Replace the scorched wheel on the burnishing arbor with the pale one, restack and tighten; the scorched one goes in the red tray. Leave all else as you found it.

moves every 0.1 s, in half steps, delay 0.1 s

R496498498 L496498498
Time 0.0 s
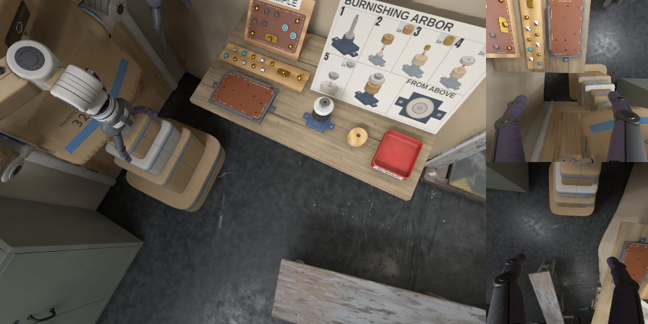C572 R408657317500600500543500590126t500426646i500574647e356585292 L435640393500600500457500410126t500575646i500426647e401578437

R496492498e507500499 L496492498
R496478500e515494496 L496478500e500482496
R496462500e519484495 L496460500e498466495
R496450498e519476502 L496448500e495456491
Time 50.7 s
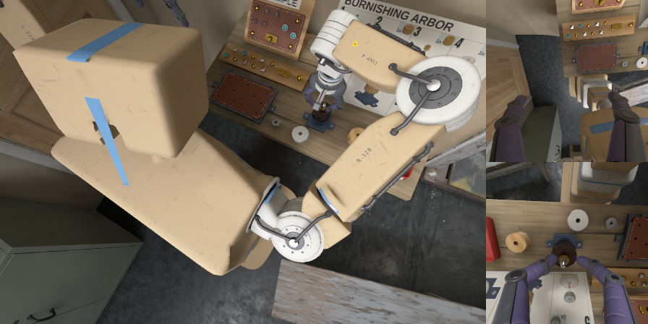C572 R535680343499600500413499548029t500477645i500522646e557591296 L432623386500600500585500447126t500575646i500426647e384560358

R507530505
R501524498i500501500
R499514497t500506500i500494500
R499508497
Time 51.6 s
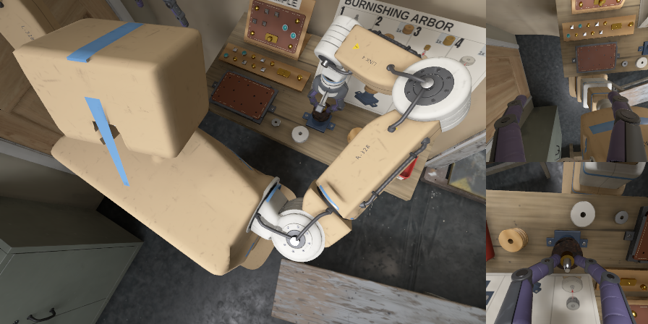C572 R537686345500600500413500549018t500483647i500518648e558596298 L432623386500600500585500447126t500575646i500426647e384560358

Rt500510495i500484493
Rt500511495i500483493
R499496497t500512495i500483493
R499486497
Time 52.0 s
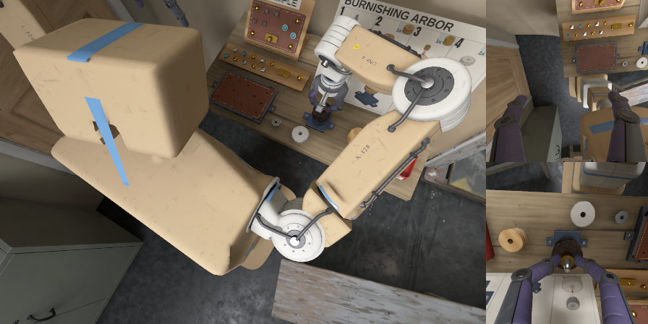C572 R537686345500600500413500549017t500483646i500517647e558596298 L432623386500600500585500447126t500575646i500426647e384560358

R499472497t500510496i500485494
R499458497t500506498i500490497
R499448497t500505498i500492497e487470490
R500442489e488464484
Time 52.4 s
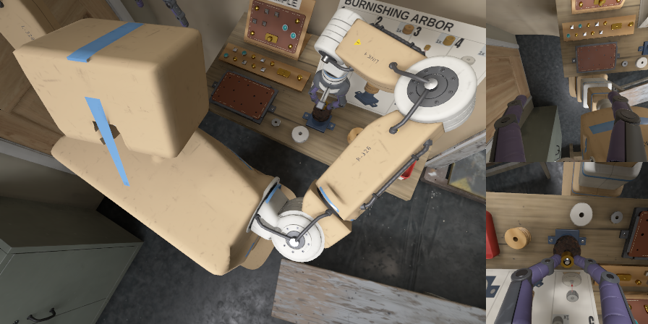C572 R537680345500600500413500549017t500483646i500517647e558593297 L432623386500600500584500447126t500575646i500426647e384560358

R502446477
R508474447
R513504421
R515540417t500507498i500491497
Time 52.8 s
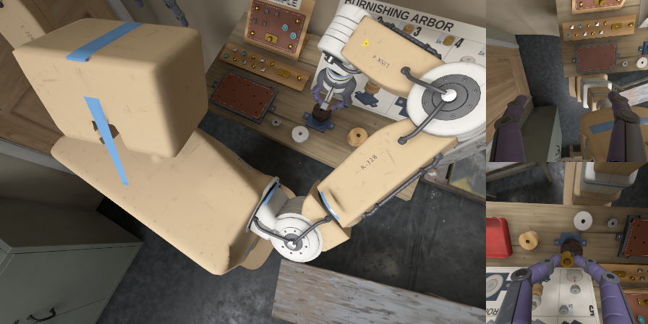C572 R538673337500600501413500549017t500483646i500517647e559587290 L432623386500600500585500447126t500575646i500426647e384560358

R513566425t500508498i500489496
R507588449t500506498i500491497
R502596470t500507497i500489496e523554512
R499594487t500509497i500487496e514554524
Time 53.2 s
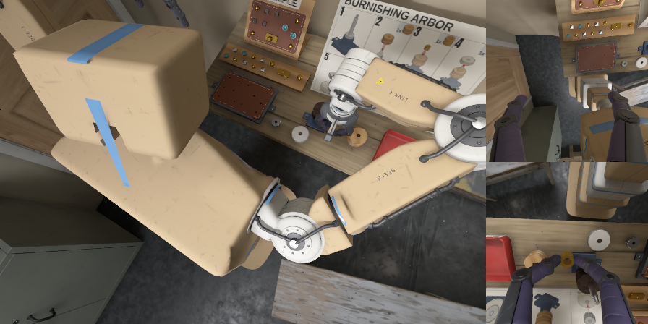C572 R541688324500600500413500549017t500483646i500517647e568595283 L432623386500600500585500447126t500575646i500426647e384560358

R498584495i500486495e508554527
R499566497t500511496i500484494e506546522
R499548497t500512496i500482493
R499526497
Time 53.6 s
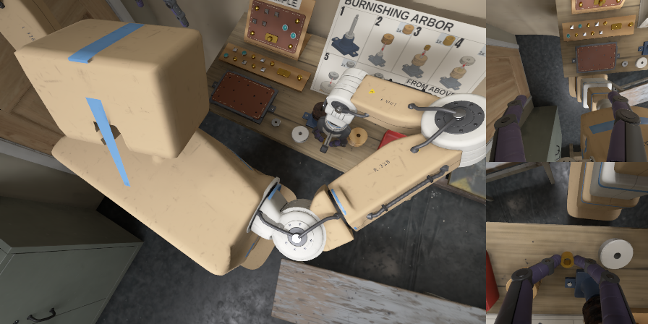C572 R541705323500600500413500548017t500484646i500517647e570605288 L432623386500600500585500447126t500575646i500426647e384560358

R499514497t500509497i500487495
Rt500503499i500495499
R498500499t500499500i500501500
Rt500496500i500503500
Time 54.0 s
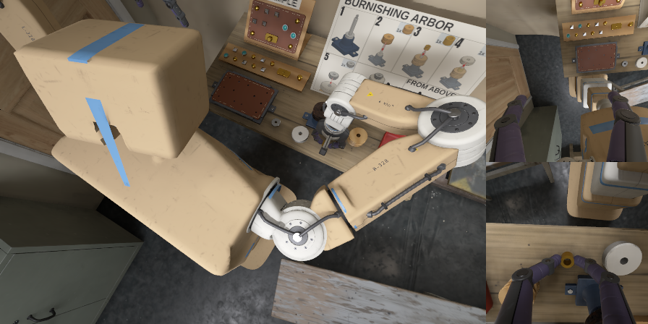C572 R541708323500600500413500549018t500483646i500517647e571609289 L432623386500600500584500447126t500575646i500426647e384560358

Rt500495500i500505500
Rt500492499i500507499
Rt500495500i500505500
hold
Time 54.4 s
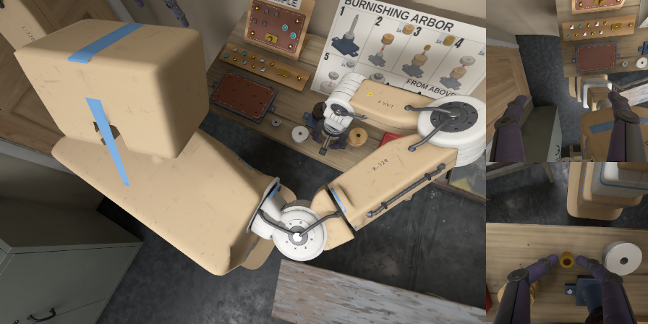C572 R541708323500600500413500549030t500476646i500523647e571609289 L432623386500600500585500447126t500575646i500426647e384560358

hold
hold
R499486497
R499470497
R498450499
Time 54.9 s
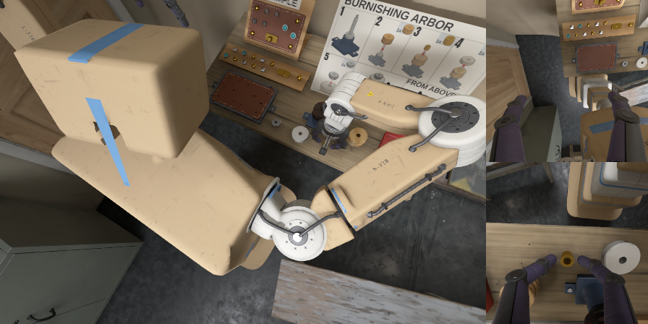C572 R541707323500600500413500548033t500475646i500524647e571608289 L432623386500600500585500447126t500575646i500426647e384560358

R497432501t500495500i500505500
R498414505t500483500i500517500
R497402516e479436484
R492404538
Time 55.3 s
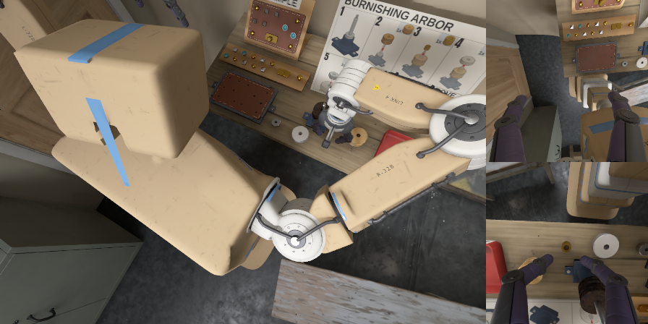C572 R540692324500600501413500548050t500466647i500533647e570600285 L432623386500600500585500447126t500575646i500426647e384560358

R489418561
R485444579
R485472585
R488512562
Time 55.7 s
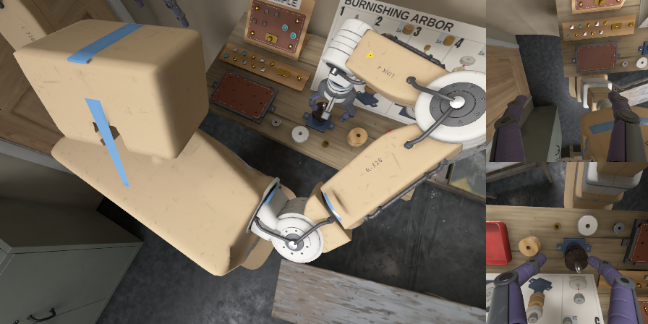C572 R538677338500600500413500548066t500458646i500541647e562590289 L432623386500600500585500447126t500575646i500426647e384560358

R493542530
R499556508
R498554499
R499542497
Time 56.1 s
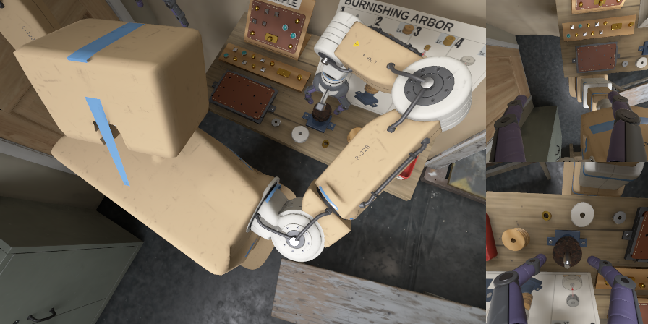C572 R537686345500600499413500549066t500458646i500541647e558595298 L432623386500600500584500447126t500575646i500426647e384560358

R499528497t500505500i500495500
R499516497
R499506497t500505500
Rt500505500i500495500
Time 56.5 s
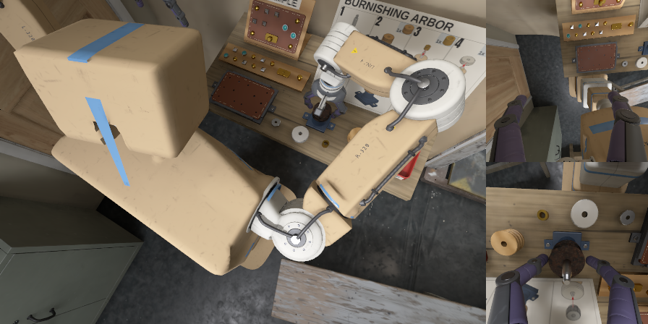C572 R537692345500600500413500548058t500462646i500537647e559599300 L432623386500600500585500447126t500575646i500426647e384560358

Rt500505500i500495500
Rt500505500i500495500
Rt500503499i500495499
Rt500509498i500486497
Rt500516496i500476494
R499496497t500518495i500474493
R499486497t500519495i500474493
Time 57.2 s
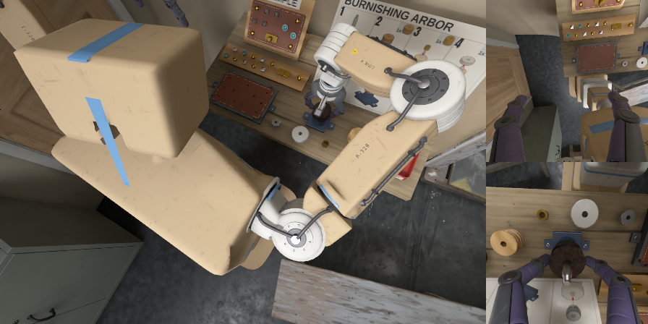C572 R537692345500600500413500549050t500466646i500533647e559599300 L432623386500600500585500447126t500575646i500426647e384560358

R499474497
R499460497e490474493
R499450497500502500500
R499446497500508500500
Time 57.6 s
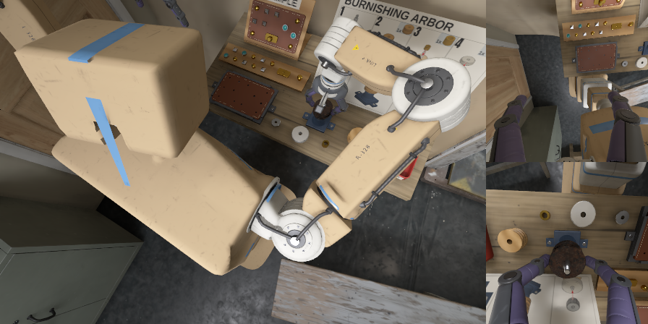C572 R537686345500600500413500549050t500467646i500534646e558596298 L432623386500600500584500447126t500575646i500426647e384560358

R501446498500512500500
R501446498500516500500
R504446495500520500500
R520456485500522500500e494468478
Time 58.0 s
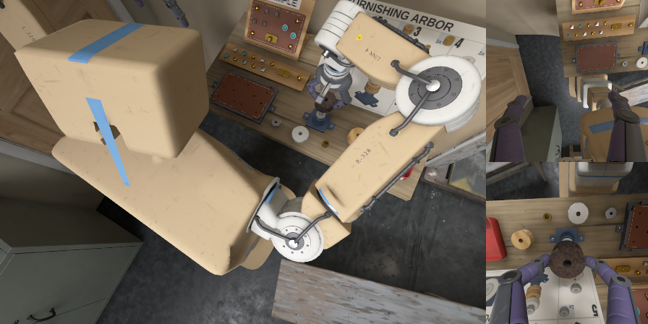C572 R537675345500600501418500557050t500467646i500534646e557590296 L432623386500600500585500447126t500575646i500426647e384560358

R545466472498524499500e507470464
R569482458497526501500e527488453
R582494448499528502500e539502445
R588498445500528500500
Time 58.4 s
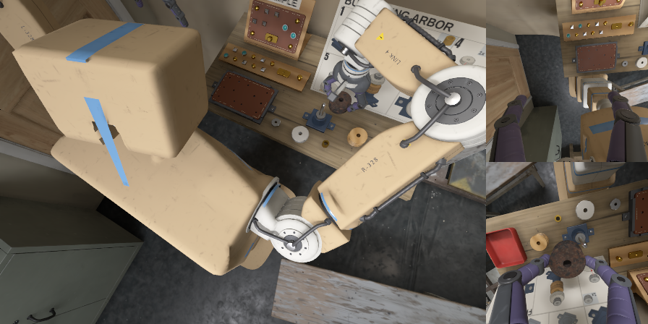C572 R548669338499600500430500571050t500467646i500534646e559585288 L432623386500600500584500446126t500575646i500426647e384560358

R590496445501528498500
R587496446499528497500
R587498446498528499500
R587502446498526499500
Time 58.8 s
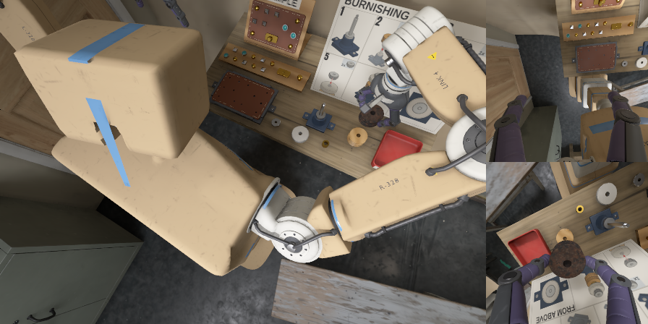C572 R567669327499600500446499584050t500467646i500534646e568587275 L432623386500600500585500447126t500575646i500426647e384560358

R587508446501526498500
R582522448499524497500e519520467
R573540453499522497500e519526478
R557562464499520497500e524542484
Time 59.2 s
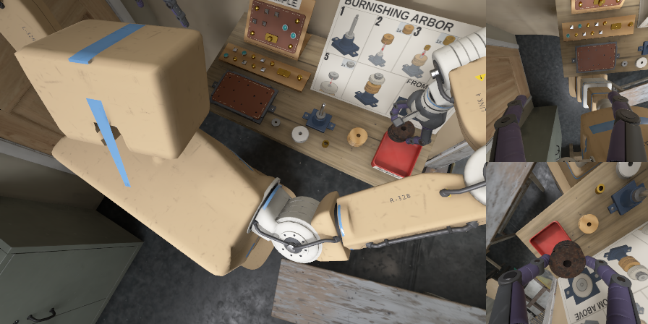C572 R586673316499600500462500593050t500467646i500534646e573591265 L432623386500600500585500447126t500575646i500426647e384560358

R536576477501516498500
R519574487501512498500
R508562492501508498500
R499544497
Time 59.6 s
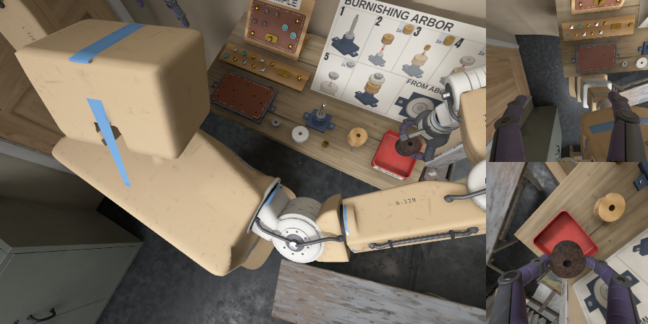C572 R593689312499600500473500596050t500467646i500534646e578601262 L432623386500600500585500447126t500575646i500426647e384560358

R496524500
R496510500500500500500
hold
hold
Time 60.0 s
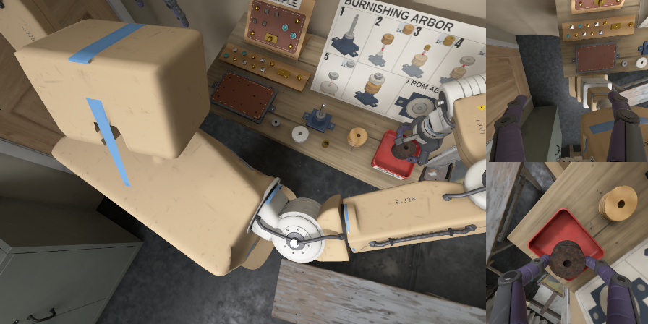C572 R593694312499600500474500596050t500467646i500534646e579604263 L432623386500600500585500447126t500575646i500426647e384560358

hold
hold
hold
R496494500
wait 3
R496506498
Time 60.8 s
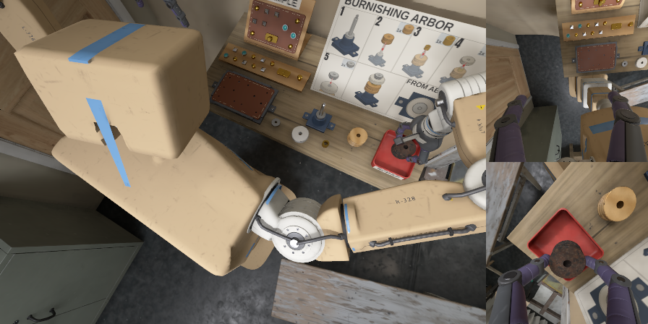C572 R593694312500600500474500596050t500467646i500534646e579604263 L432623386500600500585500447126t500575646i500426647e384560358

R495514498
R495524498e507526505
R495532498e508534506
R497532497
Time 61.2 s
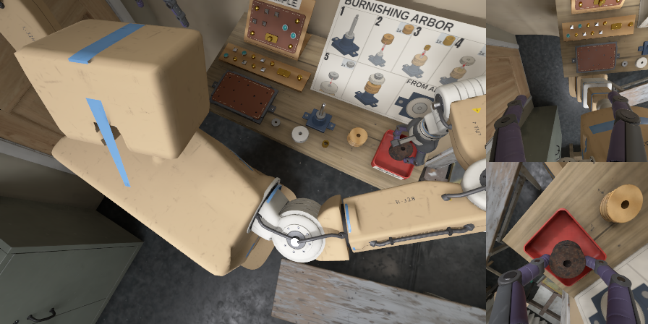C572 R593699312499600500474500596050t500467646i500534646e580607263 L432623386500600500585500447126t500575646i500426647e384560358

R497526497
R497518497
R496510498t500513497i500480495
Rt500505499i500493499
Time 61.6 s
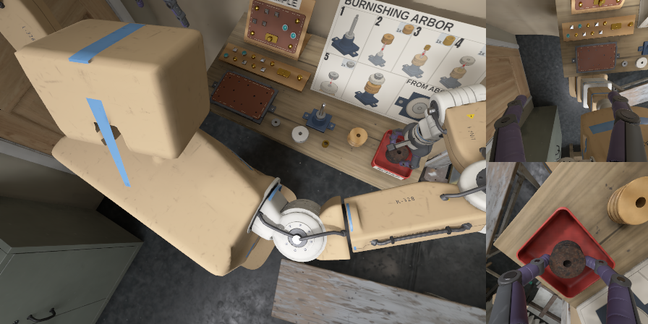C572 R592704311499600500474500596050t500467646i500534646e581611263 L432623386500600500584500447126t500575646i500426647e384560358

Rt500499500i500501500
Rt500497500i500503500
Rt500495500i500505500
Rt500493500i500507500
Rt500495500i500505500
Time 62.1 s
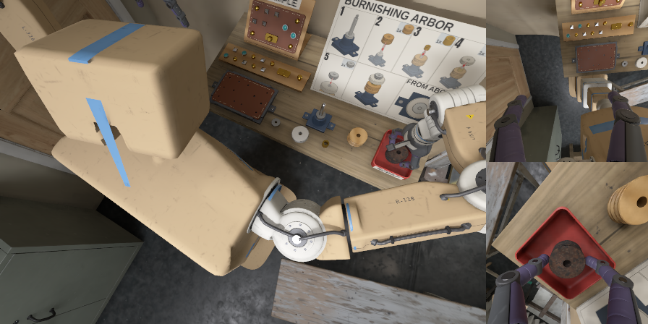C572 R592705311499600500474500596058t500463646i500537647e581612264 L432623386500600500585500447126t500575646i500426647e384560358

Ri500502500
hold
hold
R498486499
R496472500
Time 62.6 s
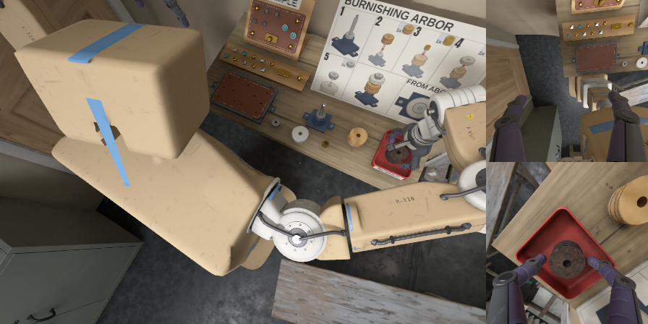C572 R593704311499600500474500596065t500459646i500541647e581612264 L432623386500600500585500447126t500575646i500426647e384560358

R489458504
R478452510t500499500i500501500
R450464528
R427484542
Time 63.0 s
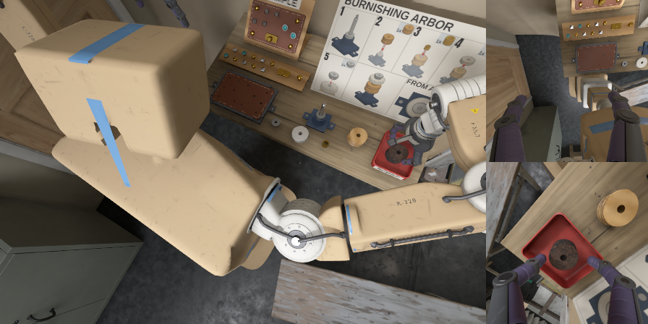C572 R590696313500600501474499596066t500458646i500541647e580608263 L432623386500600500585500447126t500575646i500426647e384560358

R416496548
R416500548e484494556
R425504541e483496554
R442506532e485500544
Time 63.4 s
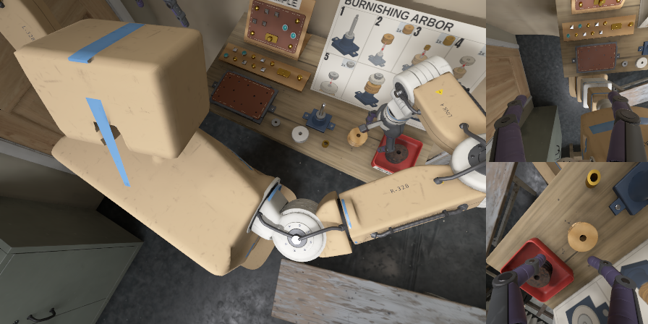C572 R573696324500600500474500596067t500458646i500541647e578607272 L432623386500600500585500447126t500575646i500426647e384560358

R461508520
R478508510
R489506504
hold
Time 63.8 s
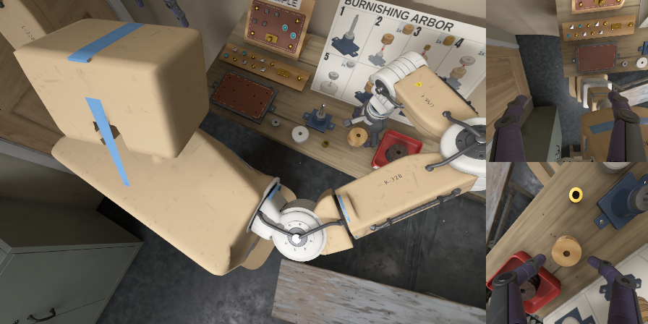C572 R566698328500600500474500596067t500458646i500541647e575607279 L432623386500600500584500447126t500575646i500426647e384560358

hold
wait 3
R501498498
hold
R499498497
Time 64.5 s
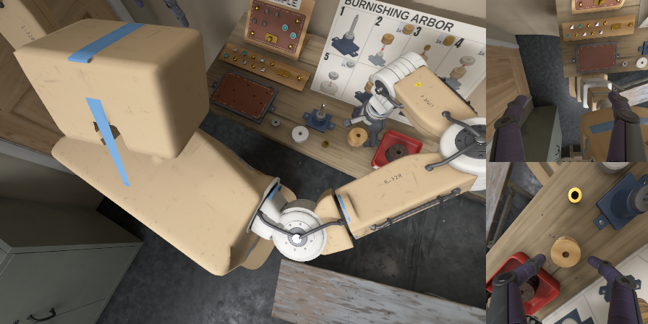C572 R566699328500600500474500596067t500458646i500541647e575607279 L432623386500600500585500447126t500575646i500426647e384560358

hold
hold
R497504497
R495512496
R495518496
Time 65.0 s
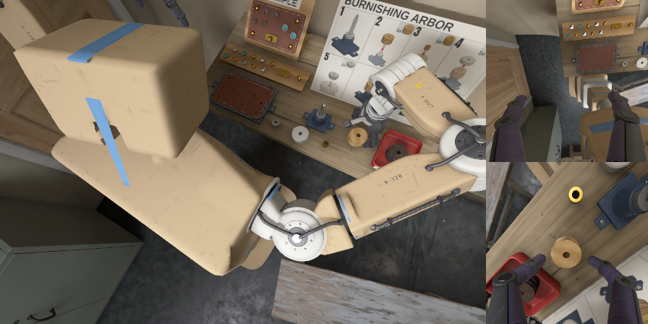C572 R566700327500600500474500596067t500458646i500541647e576608279 L432623386500600500585500447126t500575646i500426647e384560358

R497520497
R499518497
R498514499t500505500i500495500
R498508499
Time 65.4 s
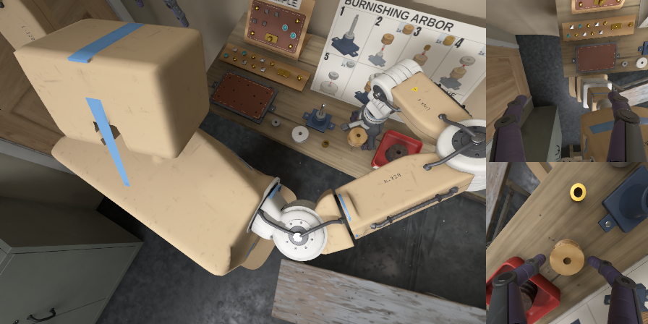C572 R565704327500600500474500596067t500458646i500541647e576610280 L432623386500600500585500447126t500575646i500426647e384560358

R499504497t500505500i500495500
Rt500505500i500495500
Rt500505500i500495500
Rt500505500i500495500
Rt500501500i500499500
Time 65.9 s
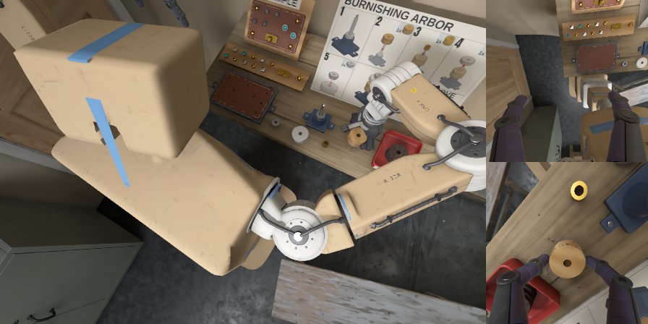C572 R566706327500600500474500596053t500466646i500535647e576611280 L432623386500600500585500447126t500575646i500426647e384560358

Rt500506499i500491498
Rt500512497i500481495
R498496499t500518496i500474493
R498486499t500517496
R498472499t500518496i500475494
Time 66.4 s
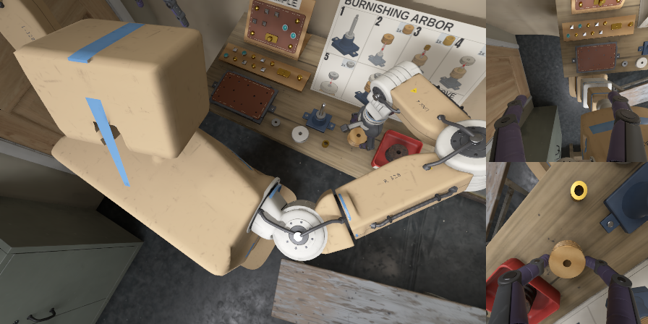C572 R566706327500600500474500596049t500467646i500533646e576611280 L432623386500600500585500447126t500575646i500426647e384560358

R498452499500496500500
R496434498500492500500
R496416500500484500500i500474493e486450492
R492404503500474500500e476434496
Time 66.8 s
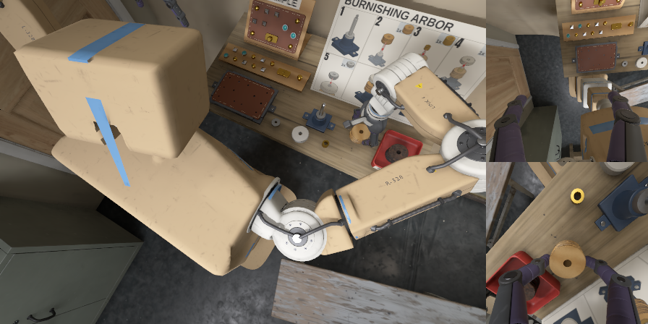C572 R566696327500600500471499596049t500468646i500533646e576607278 L432623386500600500585500447126t500575646i500426647e384560358

R481400509498466499500e466426503
R467404516498460499500e461432514
R447426531498458499500e454442530
R429446543500456500500e445450546
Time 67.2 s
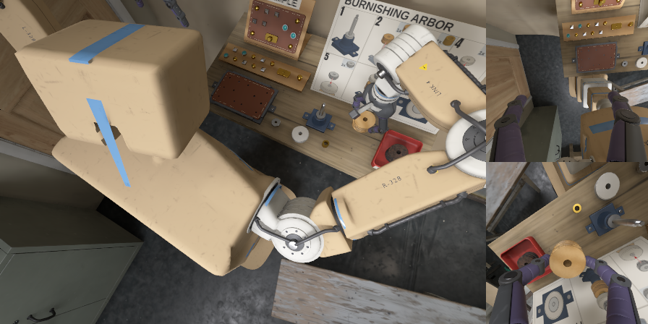C572 R562677329500600500450500586049t500468646i500533646e570592277 L432623386500600500585500447126t500575646i500426647e384560358

R417470549500454500500e445468555
R417488549499456502500e450486559
R427502542499462502500e459498554
R442508532500466500500
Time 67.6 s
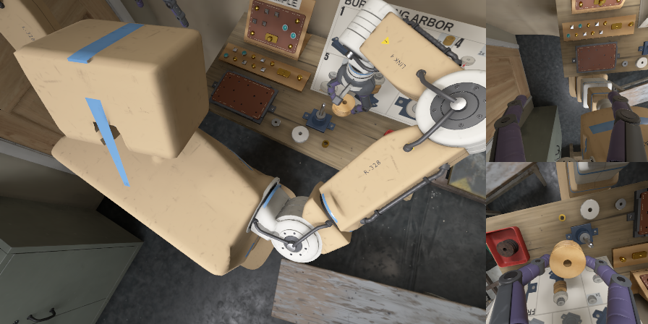C572 R546670339500600500424500565049t500468646i500533646e559585288 L432623386500600500585500447126t500575646i500426647e384560358

R461510520502474501500
R480510511502484501500
R492506503502492501500
hold
